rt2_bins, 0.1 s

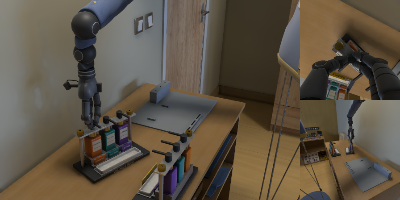R 862 -82 197, -2 1 -100, -16 -99 0, 10, tips 0 -16 176, 15 16 177, -15 17 178. Base. Camera 705 1090 841, -5 -90 -43, -100 5 1

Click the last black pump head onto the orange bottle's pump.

0 128 128 127 128 128 128 255 128 131 126 128 126 126 128 126 126 128 128 128
